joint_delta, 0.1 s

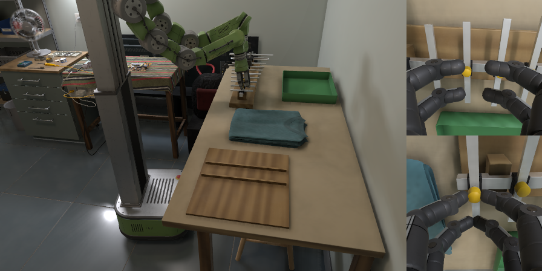R joints -34 30 10 62 134 116 93, 563 90 126, 18 -3 -98, 16 99 0, 12, tips 18 -13 146, 18 15 146, -18 4 146, -18 -8 146. L joints 11 16 26 70 119 149 11, 552 287 162, -2 0 -100, 14 99 0, 20, tips 18 18 130, 18 -18 130, -18 -18 130, -18 18 130. Torso joints 811. Base. Camera 453 -1478 827, -7 84 -54, 100 5 -4

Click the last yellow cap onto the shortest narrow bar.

R500499496499505490506488t500505498i500494498m500493497r500508496 Lt500499500i500500500m500501499r500499500 B500500500
